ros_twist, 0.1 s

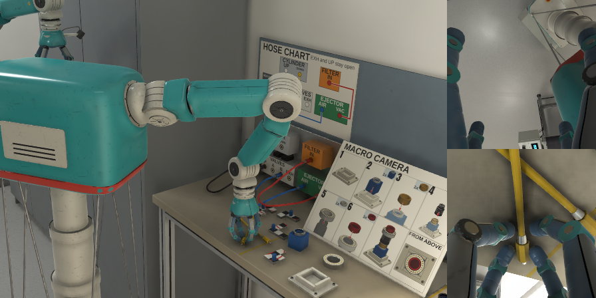R 150 -489 13, -12 -9 -99, -72 -67 15, 25, tips 0 -18 121, 20 0 123, 0 21 123, -19 0 123. L 239 180 427, 0 -1 -100, 0 -100 1, 126, tips 0 73 123, 73 0 123, 0 -73 123, -73 0 123. Camera -1181 -843 835, 88 28 -37, 32 -95 3

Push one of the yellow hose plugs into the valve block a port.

right_twist: {linear: {x: 0.000, y: 0.000, z: 0.000}, angular: {x: 0.00, y: 0.00, z: 0.00}}
right_gripper: {position: 0.022}
right_thumb: {thumb_x: 0.000, thumb_y: 0.000, thumb_z: 0.000}
right_index: {index_x: 0.000, index_y: 0.000, index_z: 0.000}
right_middle: {middle_x: 0.000, middle_y: -0.009, middle_z: 0.000}
right_ring: {ring_x: 0.012, ring_y: 0.000, ring_z: 0.000}
left_twist: {linear: {x: 0.000, y: 0.000, z: 0.000}, angular: {x: 0.00, y: 0.00, z: 0.00}}
left_gripper: {position: 0.126}
left_thumb: {thumb_x: 0.000, thumb_y: 0.000, thumb_z: 0.000}
left_index: {index_x: 0.000, index_y: 0.000, index_z: 0.000}
left_middle: {middle_x: 0.000, middle_y: 0.000, middle_z: 0.000}
left_ring: {ring_x: 0.000, ring_y: 0.000, ring_z: 0.000}
